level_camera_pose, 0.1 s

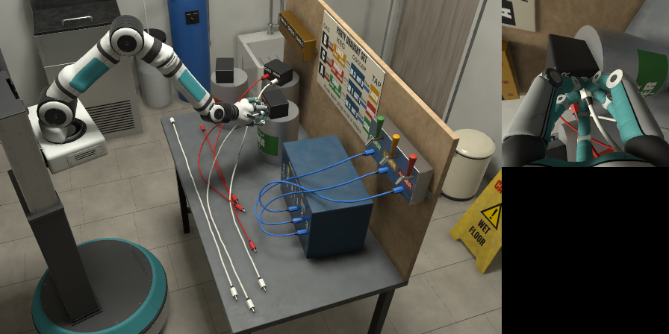R 52 1200 1611, 74 40 54, -62 71 33, 14, tips 0 -15 143, 13 -4 141, 11 11 143, -11 10 143, -13 -4 142. Base. Camera 1452, 0 68 74, 100 0 0
R513800653574540554438571533014t500500500i500500500m500500500r500500500l500500500 B500500500

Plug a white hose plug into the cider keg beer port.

R513800653574541553438571532012t500521485i472509477m478475473r521475473l529509476
